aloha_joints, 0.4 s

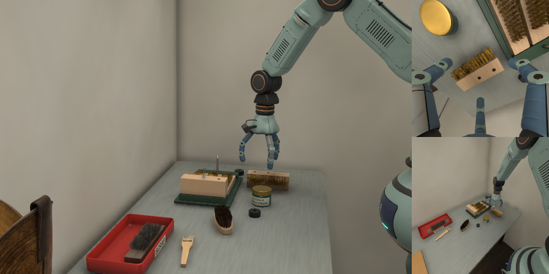R joints 33 40 101 5 36 29, 429 -278 102, 0 1 -100, 41 -91 0, 112, tips 0 -64 147, 55 32 147, -55 32 147. Torso joints 318. Base. Camera 357 1185 529, 17 -96 -24, -98 -18 1
[0.571, 0.696, 1.757, 0.081, 0.627, 0.513, 0.79, 0.000, -0.064, 0.147, 0.055, 0.032, 0.147, -0.055, 0.032, 0.147, 0.318, 0.000, 0.000, 0.000]

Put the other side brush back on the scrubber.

[0.619, 0.733, 1.783, 0.085, 0.561, 0.915, 0.79, 0.000, -0.064, 0.147, 0.055, 0.032, 0.147, -0.055, 0.032, 0.147, 0.318, 0.000, 0.000, 0.000]
